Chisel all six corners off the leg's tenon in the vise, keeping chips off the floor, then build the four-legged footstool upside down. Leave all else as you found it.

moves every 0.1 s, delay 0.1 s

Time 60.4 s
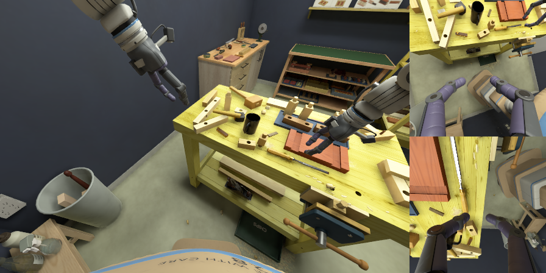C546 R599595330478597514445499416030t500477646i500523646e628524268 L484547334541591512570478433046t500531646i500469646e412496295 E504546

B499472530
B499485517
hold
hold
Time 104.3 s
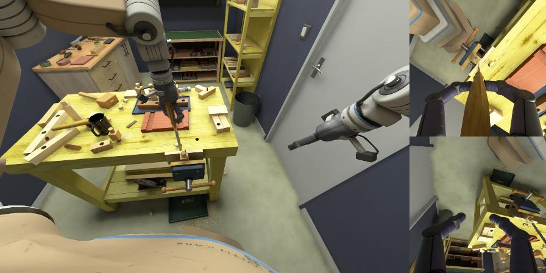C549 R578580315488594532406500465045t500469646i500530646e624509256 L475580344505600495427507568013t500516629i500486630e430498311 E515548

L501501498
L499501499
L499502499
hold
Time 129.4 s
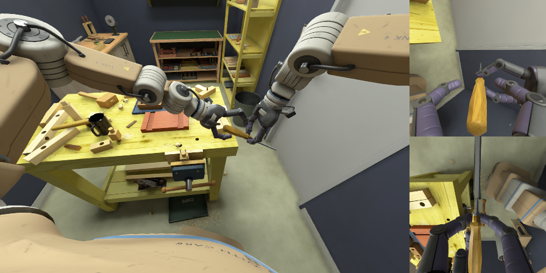C549 R542588329478598500504501400010t500483645i500509646e583508279 L531583335582558505558418501060t500539638i500462638e425518318 E515548

R512501497502497498500 L476490520521508510500
R525503496504494496500 L477491515525510513500e496480493
R538505495507491494500 L478491514527511515500e499481493
R546506495508489491500 L478491513527512516500e499483493
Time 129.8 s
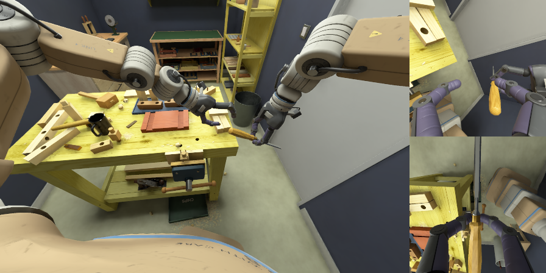C549 R550589329482598503510505401010t500483645i500509646e587507278 L521579344573566515567433470060t500539638i500462638e421511315 E515548

R549507495507487490500 L477492513526512517500e499484493
R549507496506486489500 L477492513525512517500e501484493
R549507495506486488500 L476492513524512518500e501487494
R549506495505486487500 L477492512523512518500e502489494
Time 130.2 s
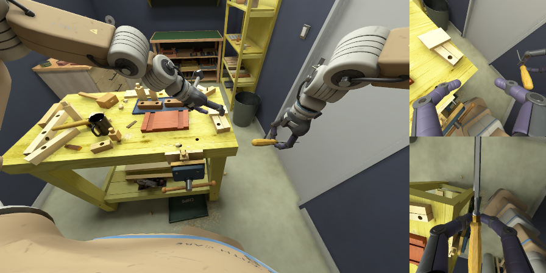C549 R571593328495599511531512406010t500483645i500509646e597504273 L510577351560574530571468437060t500539638i500462638e420503311 E515548

R547506495504486487500e516506495 L483493510519510515500e502493497
R548507496503485486500e519513496 L487495507514508512500e502498500
R548507496501485486500e518515497 L493497503507504507500e502501501
R545507496500486486500e514512497
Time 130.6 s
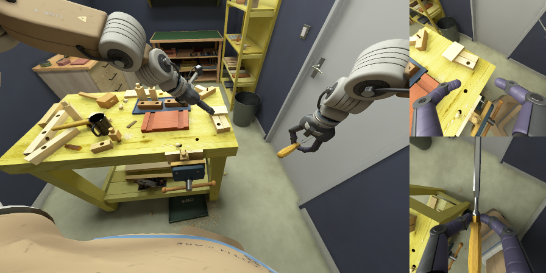C549 R592597327511598517553509415010t500483645i500509646e605505270 L503575355550576541565499424060t500539638i500462638e419500310 E515548

R536505496500489488500
R525503496500492491500
R512500498500496495500
hold
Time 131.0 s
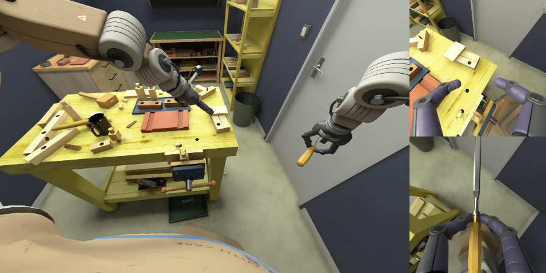C549 R606599326523595520565500424010t500483645i500509646e610508268 L502575356549577542565500424060t500539638i500462638e419500309 E515548

R500498499
hold
hold
Lt500510503i500491503
Ri500466478 Lt500531503i500469504
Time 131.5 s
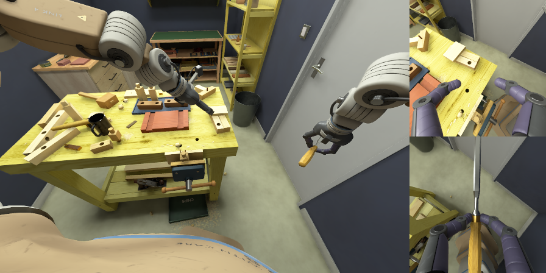C549 R607599326524595520565499424010t500483645i500509646e610508268 L503575356549577542565500424060t500539638i500462638e419500310 E515548

Lt500551495i500451498
Lt500552486i500447488
Lt500532486i500465487
Lt500513492i500480489
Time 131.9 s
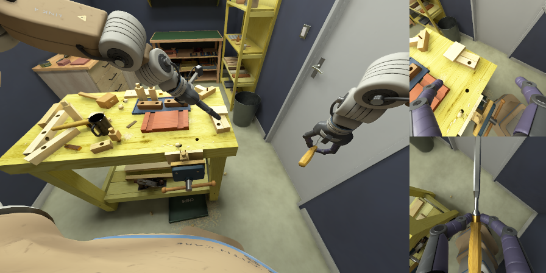C549 R606599326524595520565499424010t500483645i500509646e610508268 L503575355549577542565500424126t500586637i500418640e419500310 E515548

Lt500505496
hold
hold
B500501506
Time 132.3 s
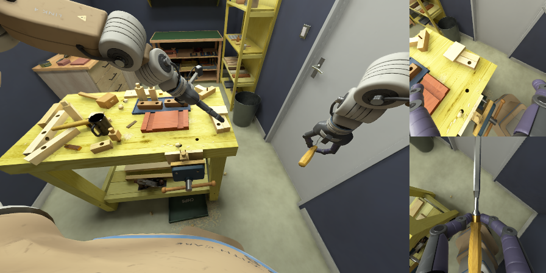C549 R606599326524595520565499424010t500483645i500509646e610508268 L503575355549577542565500424126t500601627i500398629e419500309 E515548

B501503517
B501506530
B502508541
R497498499 B502510552
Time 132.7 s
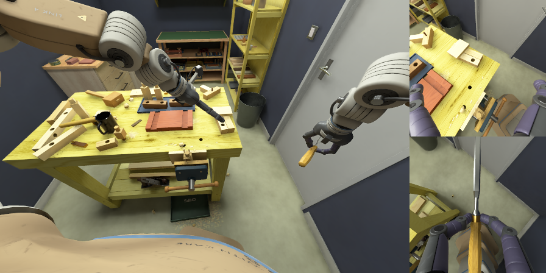C549 R606599326524595520565499424010t500483645i500509646e609508268 L502575356549577542565500424126t500602626i500398629e418500310 E515548

B502511560
B502513569
B503514574
B503514576
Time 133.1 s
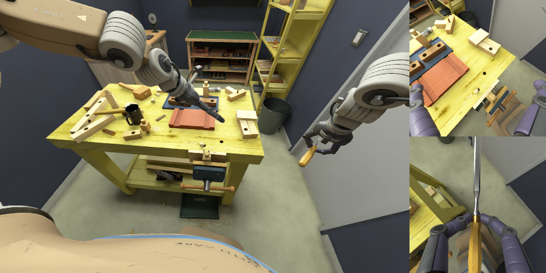C549 R606599326524595520565499424010t500483645i500509646e610508268 L502575355549577542565500424126t500602626i500398629e419500309 E515548

B503515580
B502515578
B502515574
B502513569
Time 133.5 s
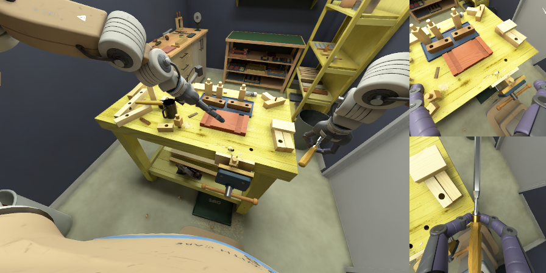C549 R606599326524595519565499424010t500483645i500509646e610508268 L502575355549577542565500424126t500602626i500398629e419500309 E515548

B502511562
B502510551
B502508542
B502506531
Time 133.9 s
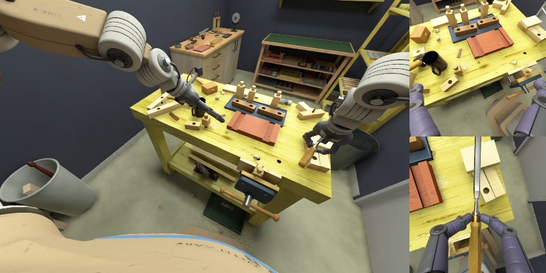C549 R606599326524595519565499424010t500483645i500509646e610508268 L503575355549577542565500424126t500602626i500398629e419500309 E515548

B501504519
hold
hold
hold
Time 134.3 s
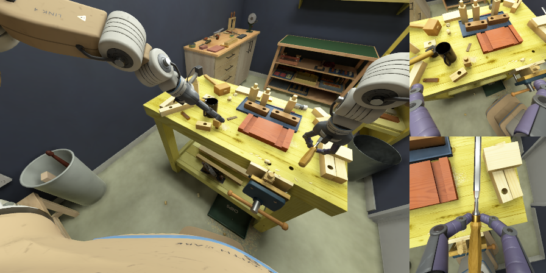C549 R607599326524595519565499424010t500483645i500509646e611508268 L503575355549577542565500424126t500602626i500398629e420500309 E515548

Rt500525487i500466479
hold
hold
E497500
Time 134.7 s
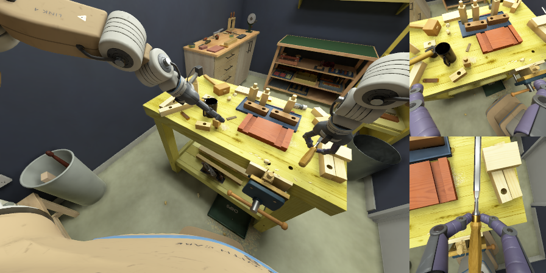C549 R606599326524595520565499424010t500484645i500510646e610508268 L503575356549577542565500424126t500602626i500398629e419500310 E515548

E479500
E449500
E414500
E384500
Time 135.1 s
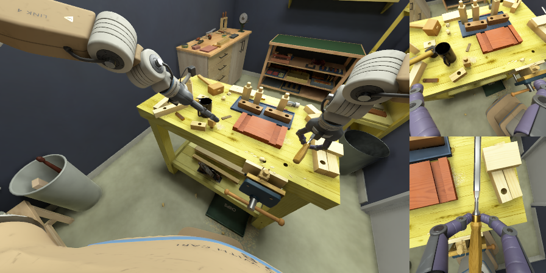C549 R599599333522595521571499430010t500484645i500510646e607508276 L493575355546577545570500429126t500602626i500398629e413500303 E511548

E367500
E364500
E375500
E400500
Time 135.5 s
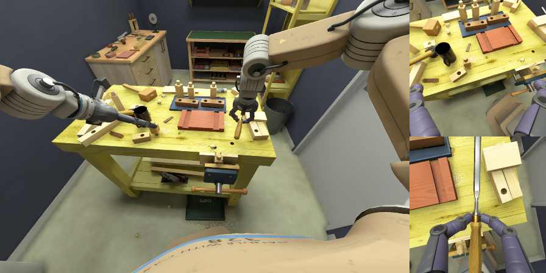C549 R534599367509595530597499474010t500484645i500510646e570508321 L432575333517577562596500473126t500602626i500398629e389500248 E481548

E436500
hold
hold
hold
